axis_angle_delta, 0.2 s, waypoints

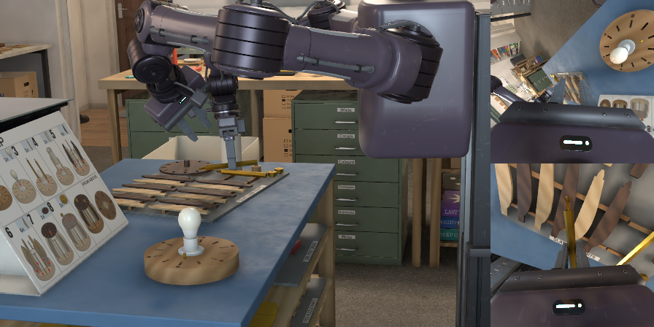R 448 -475 81, -10 22 -97, 13 -96 -24, 14. L 441 21 276, -25 -66 -71, 66 42 -62, 26. Base. Camera 171 1512 574, 12 -96 -24, -99 -11 -4

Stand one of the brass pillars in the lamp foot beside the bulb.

right position: 0.1 8.8 2.4; rotation: 0.56 -0.09 0.83 29.7; gripper: 0.0
left position: 2.2 -7.9 -2.9; rotation: -0.77 0.60 -0.23 4.8
base: 0.0 0.1 0.0
